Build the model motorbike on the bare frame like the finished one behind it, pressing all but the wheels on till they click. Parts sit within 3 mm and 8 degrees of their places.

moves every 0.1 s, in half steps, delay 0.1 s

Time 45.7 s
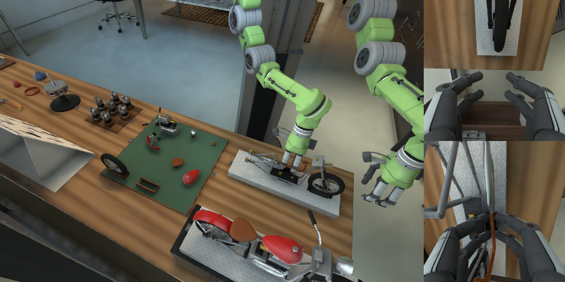C549 R573662365495598483544517588008t518485646i518509646m482510646r482486646e547602447 L621642329500600500543500590039t519527647i518472646m482473647r482527646e627579406

Rt500501501r500499501
hold
hold
R498484501506498498500m500501500
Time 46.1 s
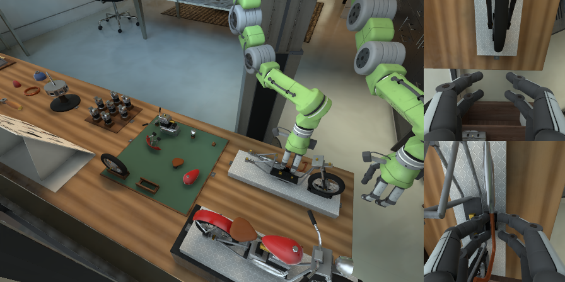C549 R573662365495598483544517588012t518485647i518514646m482514647r482485647e547602447 L621642329500600500543500590039t519527647i518472646m482473647r482527646e627579406

R497472499513498495500e503472469 Le500498496
R498478494521498494500
R496490495526498494500
R497494497517498495500
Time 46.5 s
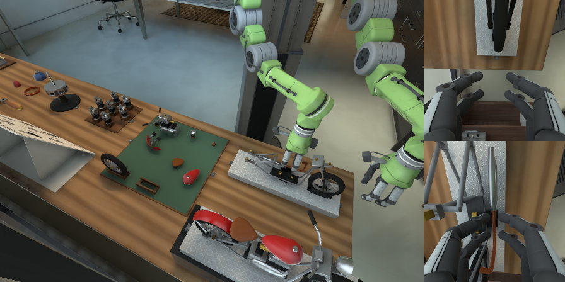C549 R573658364498600495543505590012t518486647i518514646m482515647r482485647e548595439 L621642329500600500543500590039t519527647i518472646m482473647r482527646e627579406

hold
L500496504
Rt500499500
R499498503
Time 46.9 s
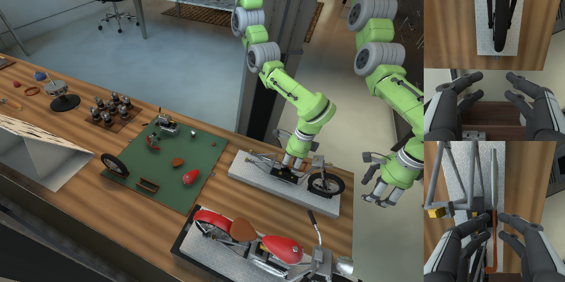C549 R573658364500600500543500590012t518486647i518514646m482515647r482485647e548595438 L621642329500600500543500590039t519527647i518472646m482473647r482527646e627579406

hold
Rt500506500i500495500m500494500r500506500
Rt500506500
Rt500506500m500494500r500506500
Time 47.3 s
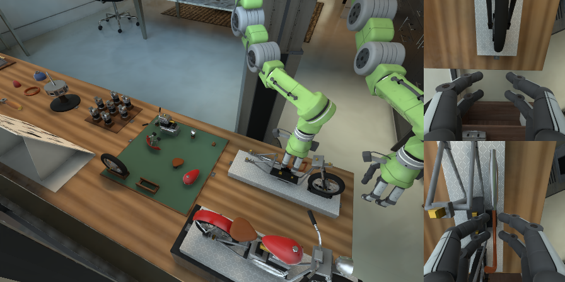C549 R572658364500600500543500590009t518488647i518513647m482513647r482487647e548595438 L621642329500600500543500590039t519527647i518472646m482473647r482527646e627579406

Rt500506500i500495500m500494500r500506500
Rt500506500i500495500m500494500r500506500
Ri500495500
R499502503t500506497i500492497m500491496r500509496
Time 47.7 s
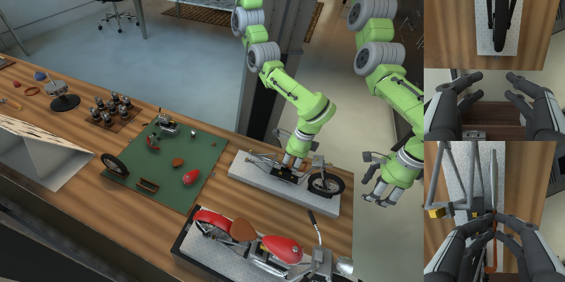C549 R572658364500600500543500590000t518494647i518508647m482507648r482493648e548595438 L621642329500600500543500590039t519527647i518472646m482473647r482527646e627579406

R500506500t500508496i500488495m500487494r500513494
R500510500t500503498i500495498m500495498r500506498
R499512503t500504498i500494497m500493497r500507497
R498516505t500511495i500484492m500482491r500517491
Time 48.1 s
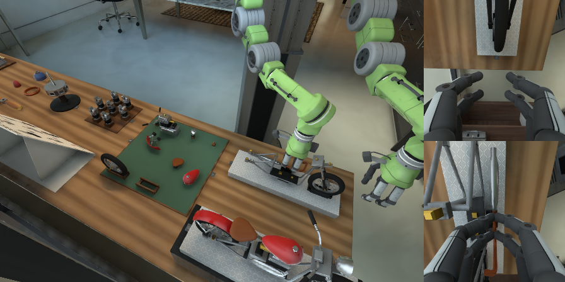C549 R573659364500600500543500590000t518496646i518506647m482505647r482495647e548595437 L621642329500600500543500590039t519527647i518472646m482473647r482527646e627579406

R498522505t500508497i500490496m500489495r500511495
R496526506t500507498i500491497r500510496
R497532508t500507497i500491496m500490496
R497536508
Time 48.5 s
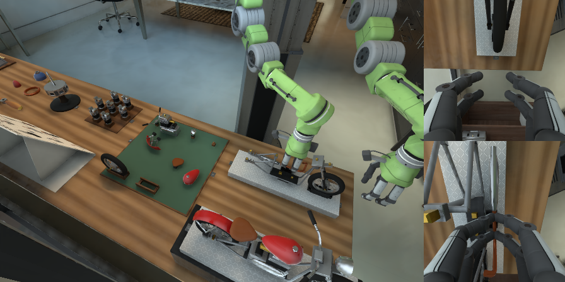C549 R573659364501600499543501590000t518496647i518506647m482506647r482495647e548595438 L621641329500600500543500590039t519527647i518472646m482473647r482527646e627578406

R497542508
R497544510
hold
hold
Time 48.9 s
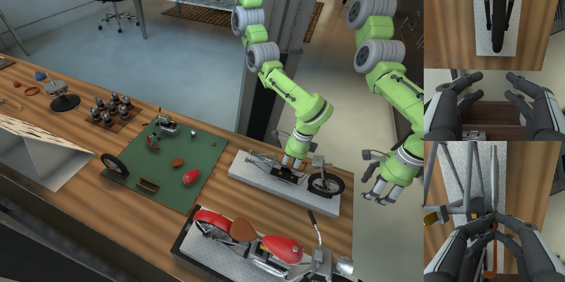C549 R573660364501600498543502590000t518497646i518507646m482506646r482495646e548596437 L621641330500600500543500590039t519527647i518472646m482473647r482527646e627578406

hold
R498520505t500503499i500495498m500494498r500505498
R497496503t500499500i500500501m500499500r500500501
R499466503t500499500i500501500m500501500r500499500
R497434503t500499500i500501500m500502500r500498500
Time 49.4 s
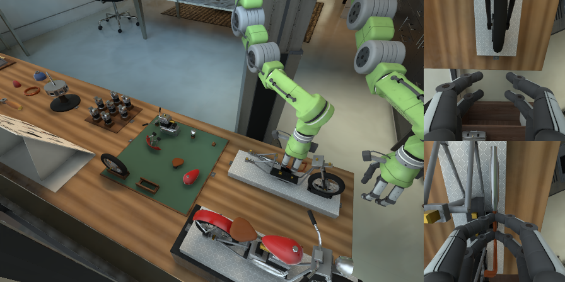C549 R572659363500600500543500590000t518496646i518507646m482506647r482495647e548595437 L621642328500600500543500590039t519527647i518472646m482473647r482527646e627579406

R486404503494506502500t500493500i500507500m500507500r500493499
R471394503493518505500t500487500i500512500m500511500r500488500
R451396495491544505500t500483500i500517500m500516500r500483500
R432408490490568506500t500482500i500519500m500518500r500481500
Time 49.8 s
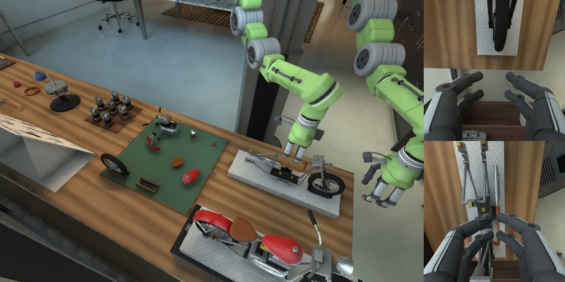C549 R568638363498600496552505585013t518486646i518515646m482514647r482487646e546589439 L621641329500600500543500590039t519527647i518472646m482473647r482527646e627579406

R412432494487584505500t500482500i500519500m500519500r500481500
R398454503486592503500t500482500i500519500m500519500r500481500
R389474518488594502500t500484500i500516500m500516500r500483500
R385486530487592501500i500509500r500489500
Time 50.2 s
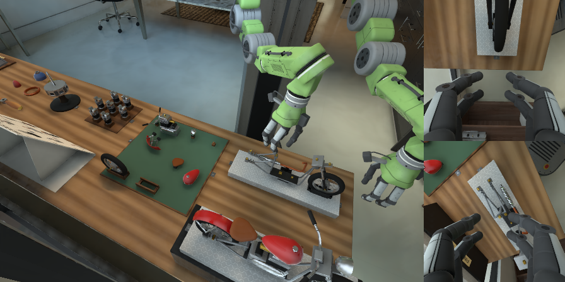C549 R548625362491599489592513538057t518464647i518538647m482536647r482465647e540589442 L621642328500600500543500590039t519527647i518472646m482473647r482527646e627579406

R385498541489586498500
R386506549490580497500
R390512554493576498500e469520536
R391516557493572498500e474518538
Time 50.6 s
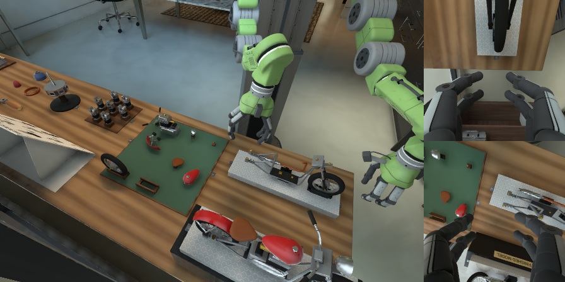C549 R524625371486598489596511476071t518456646i518543647m482543647r482457647e533594450 L621641329500600500543500590039t519527647i518472646m482473647r482527646e627579406

R393518561493568498500e477518541
R397520566495564498500e480522536 Le499496498
R400522569497560497500e483520533
R403524570497560497500
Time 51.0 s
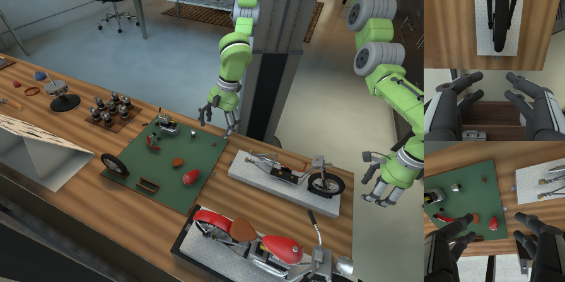C549 R501629384484598491573506432071t518456646i518543647m482543647r482457647e528598459 L621641329500600500543500590039t519527647i518472646m482473647r482527646e627579406

R403524570495560498500
R404524572497558499500
R406524573497556499500
R409526574498558501500
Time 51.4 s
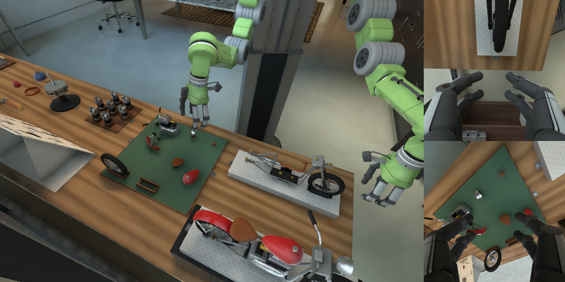C549 R480634399484599496537502407071t518456646i518543647m482543647r482457647e525602464 L621642329500600500543500590039t519527647i518472646m482473647r482527646e627579406

R409528576500560500500
R411528574500562500500
R422526565499564503500
R438524554499560503500
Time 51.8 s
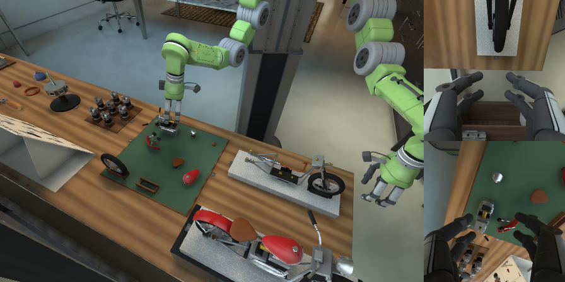C549 R460641415484599502492501400071t518456646i518543647m482543647r482457647e520605466 L621642329500600500543500590039t519527647i518472646m482473647r482527646e627579406

R464524533499542503500
R488524513499522503500
R499516503
hold
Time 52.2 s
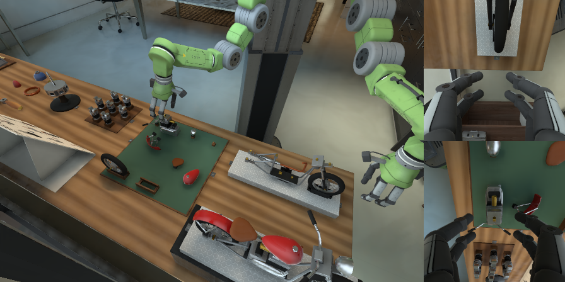C549 R453646420484599505466500406071t518456646i518543647m482543647r482457647e518608466 L621642329500600500543500590039t519527647i518472646m482473647r482527646e627579406

hold
hold
hold
hold
R505498502
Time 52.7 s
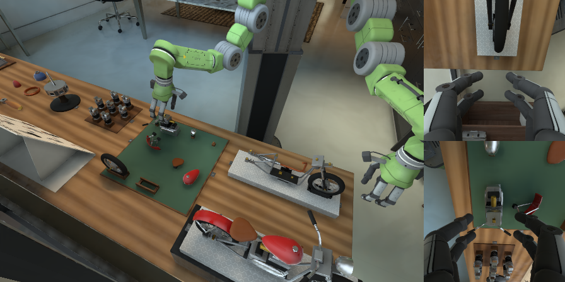C549 R453647420484599505466500406071t518456646i518543647m482543647r482457647e519608466 L621642329500600500543500590039t519527647i518472646m482473647r482527646e627579406

hold
hold
hold
R503512501500502500500t500506500i500494500m500495500r500506500
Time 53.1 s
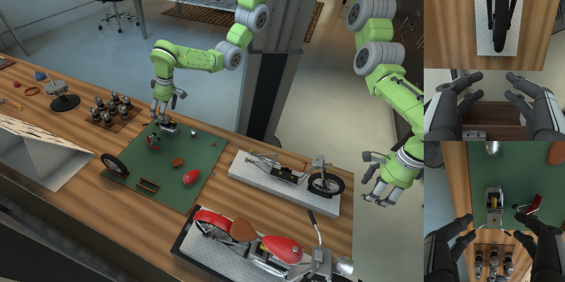C549 R454646420484599505466500406071t518456646i518543647m482543647r482457647e519608466 L621642329500600500543500590039t519527647i518472646m482473647r482527646e627579406

R504528499503504501500t500511500i500489500m500489500r500511500
R504534499t500512500i500488500m500488500r500512500
R503534501t500512500i500488500m500488500r500512500
R501526502t500512500i500488500m500488500r500512500
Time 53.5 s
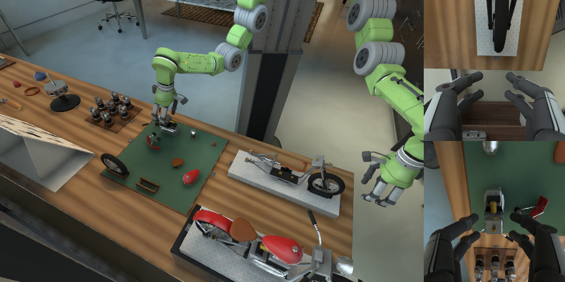C549 R454654420484598507465501406047t518469647i518532647m482532647r482468647e520610466 L621642329500600500543500590039t519527647i518472646m482473647r482527646e627579406

R501516504t500512500i500488500m500487500r500512500
R501506504t500506499i500491498m500491498r500509498
Rt500519492i500472488m500471488r500528488
Rt500535480i500452469m500452469r500548469
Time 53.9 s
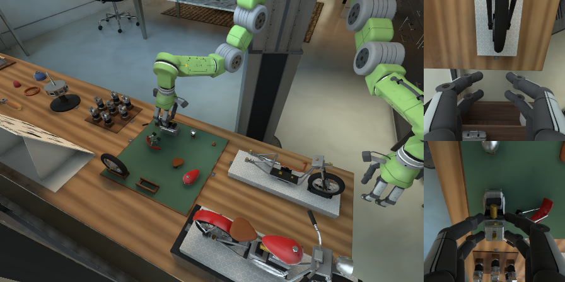C549 R454656420483598507465501406031t518477646i518524646m482524647r482477646e520611467 L621642329500600500543500590039t519527647i518472646m482473647r482527646e627579406

Rt500542473i500445458m500445457r500555458
Rt500542472i500445456m500445455r500555456
R503498501t500541473
Ri500444456m500444456r500554458
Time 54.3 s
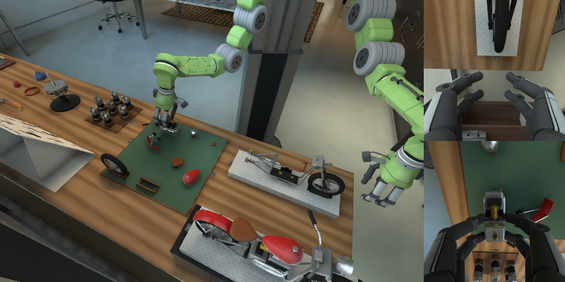C549 R454656420483598507465501406028t518479645i518523645m482523646r482478645e520611467 L621642329500600500543500590039t519527647i518472646m482473647r482527646e627579406

hold
hold
R503474501500498500500
R509448496500492500500
R529432482503468497500
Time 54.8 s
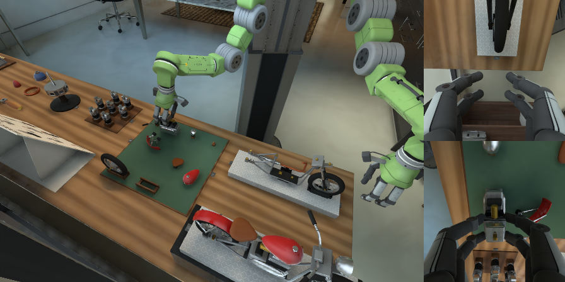C549 R455651420483598506467501406028t518479645i518523646m482523646r482478645e520610466 L621642329500600500543500590039t519527647i518472646m482473647r482527646e627579406

R555428466508442493500
R575430451507430491500
R589436442507426491500e515450488 Le499496496
R594442440507426491500e517442489 Le499498498
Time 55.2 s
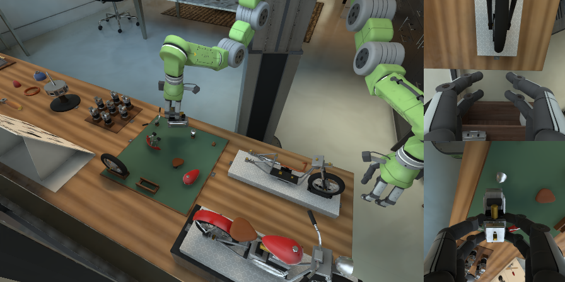C549 R469637409486599504515506401028t518479645i518523646m482523646r482479645e523601464 L621642329500600500543500590039t519527647i518472646m482473647r482527646e627579406

R597448441505430492500e517438489 L501498504500500500500e499498498
R599454440505430492500e516446485 Le500492496
R601458439503430492500e513454478 Le500492496
R603462438503430490500
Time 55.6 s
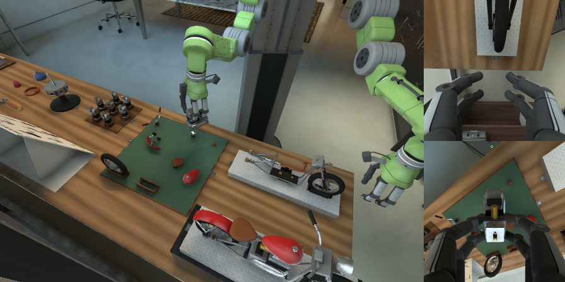C549 R490627396490599502563508423028t518479645i518523646m482523646r482479645e526590462 L621642329500600500543500590039t519527647i518472646m482473647r482527646e627579406

R605466440503430490500
R605470440501430491500
R606474441498430490500
R607476443498430490500
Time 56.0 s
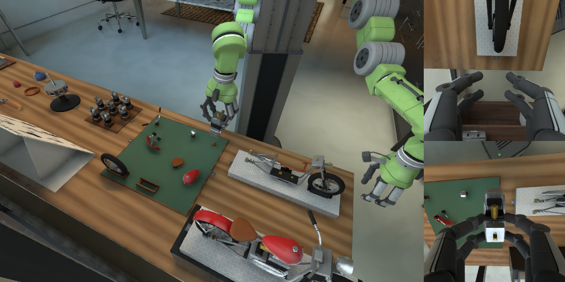C549 R513622383495600500594504466028t518479645i518523646m482523646r482479645e530584455 L621642329500600500543500590039t519527647i518472646m482473647r482527646e627579406

R609480443498428490500
R609484443496428491500
R609488444495428491500
R610490446493426492500
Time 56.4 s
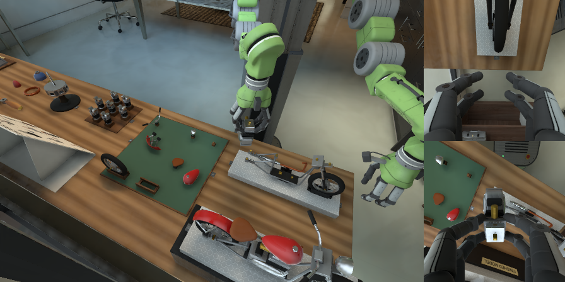C549 R537619370502600498598498519028t518479645i518523646m482523646r482479645e535580445 L621642329500600500543500590039t519527647i518472646m482473647r482527646e627579406

R611494448490424491500
R611498448489420489500e532490451
R607500450487418490500e532488451
R593502457486424491500e530492461
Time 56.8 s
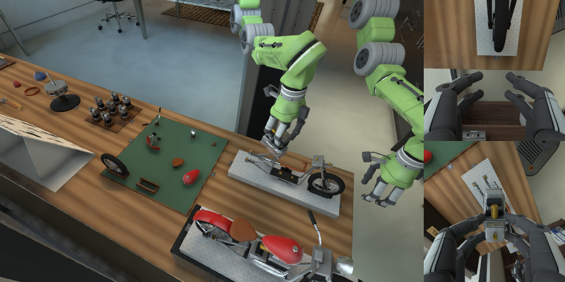C549 R561619358510599495570496571028t518479645i518523646m482523646r482479645e542578435 L621642329500600500543500590039t519527647i518472646m482473647r482527646e627579406

R574506469486432492500e523500470 Le500490494
R545520483489456494500
R519536493494480496500
R503550501
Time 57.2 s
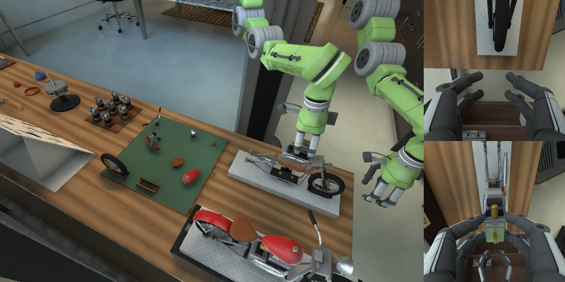C549 R572625353516599494542499591028t518479645i518523646m482523646r482479645e545580431 L621642329500600500543500590039t519527647i518472646m482473647r482527646e627579406

R496552501497500499500
R495554504
R495552504
R496546506
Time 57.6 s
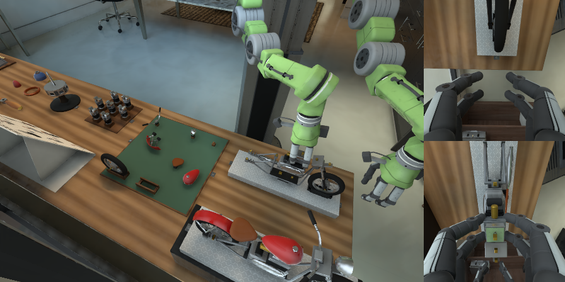C549 R572637353517598493542499591028t518479645i518523646m482523646r482479645e545586433 L621642329500600500543500590039t519527647i518472646m482473647r482527646e627579406

R497538508
R498520505
R500504504
hold
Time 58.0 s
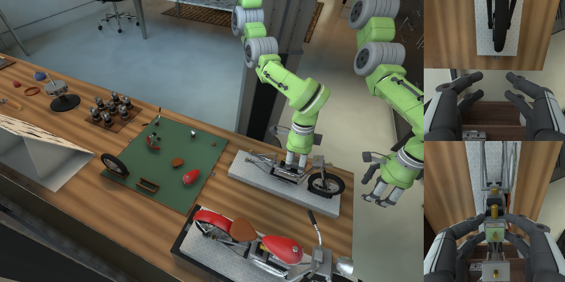C549 R571643354517598493542499591028t518479645i518523646m482523646r482479645e544588434 L621642329500600500543500590039t519527647i518472646m482473647r482527646e627579406

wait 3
R499496503
hold
R497496503
hold
R499496503
Ri500444455m500444455r500554459
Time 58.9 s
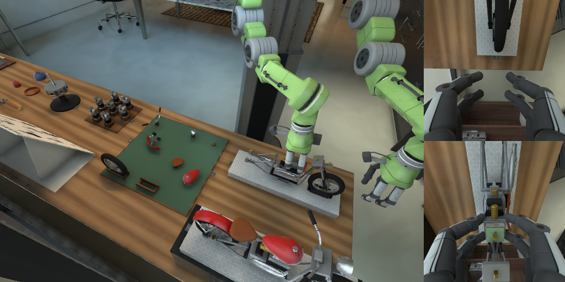C549 R571642354517598493542499591028t518479645i518523645m482523646r482479645e544588434 L621642329500600500543500590039t519527647i518472646m482473647r482527646e627579406

hold
R499498503497502499500
R500500504
R500504504
R501506502
